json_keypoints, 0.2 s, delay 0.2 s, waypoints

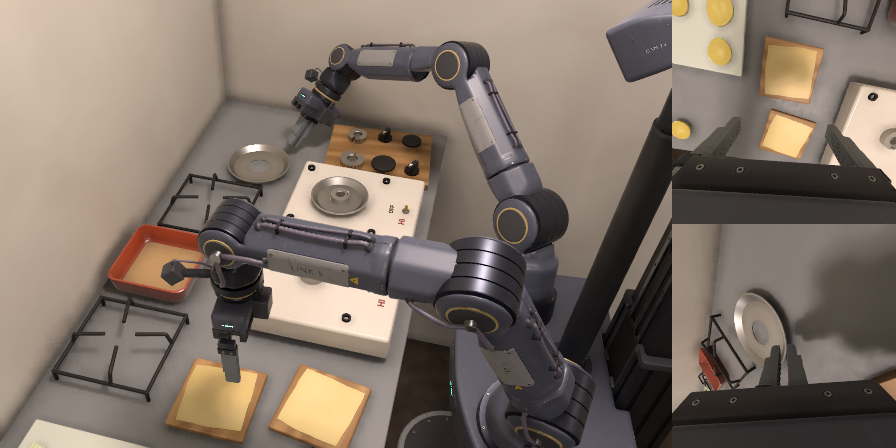R 580 -503 44, 50 42 -76, -58 -49 -65, 8. L 525 201 190, 0 0 -100, 0 -100 0, 110. Base. Camera 331 791 1008, 8 -72 -68, -99 -14 3
{"right": {"points": [520.9, -552.5, 136.1, 588.4, -495.8, 53.5, 572.1, -509.6, 35.4]}, "left": {"points": [525.2, 201.2, 310.1, 525.0, 136.4, 190.0, 525.0, 266.4, 190.2]}, "base": [0.0, 0.0, 0.000]}

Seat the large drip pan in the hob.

{"right": {"points": [522.3, -551.9, 133.9, 590.1, -495.0, 51.7, 573.2, -509.3, 32.9]}, "left": {"points": [525.4, 201.8, 309.9, 525.3, 136.9, 189.8, 525.3, 266.9, 189.9]}, "base": [-0.2, 0.0, 0.000]}
